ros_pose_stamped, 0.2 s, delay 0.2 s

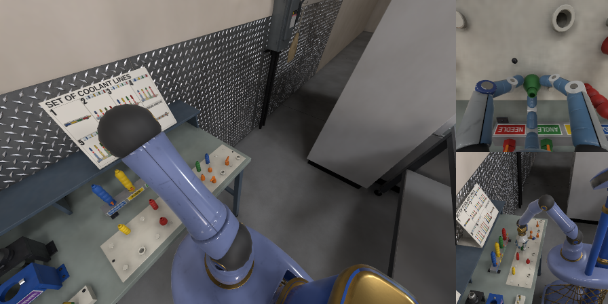R 436 -57 21, 0 0 -100, 49 87 0, 31, tips 0 -24 146, 20 12 145, -20 12 145. Base. Camera -9 90 729, 43 -52 -74, -77 -64 0
pose: {position: {x: 0.4357, y: -0.0573, z: 0.0214}, orientation: {x: -0.255, y: -0.967, z: -0.002, w: 0.002}}
gripper: {position: 0.0312}
thumb: {thumb_x: 0.0000, thumb_y: -0.0244, thumb_z: 0.1457}
index: {index_x: 0.0200, index_y: 0.0116, index_z: 0.1455}
middle: {middle_x: -0.0202, middle_y: 0.0117, middle_z: 0.1453}
base: {forward: 0.0000, left: 0.0000, turn_left: 0.000}

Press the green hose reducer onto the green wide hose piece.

pose: {position: {x: 0.4355, y: -0.0568, z: 0.0180}, orientation: {x: -0.255, y: -0.967, z: -0.003, w: 0.000}}
gripper: {position: 0.0100}
thumb: {thumb_x: 0.0000, thumb_y: -0.0073, thumb_z: 0.1392}
index: {index_x: 0.0002, index_y: 0.0004, index_z: 0.1357}
middle: {middle_x: -0.0005, middle_y: 0.0008, middle_z: 0.1356}
base: {forward: -0.0001, left: 0.0000, turn_left: 0.000}
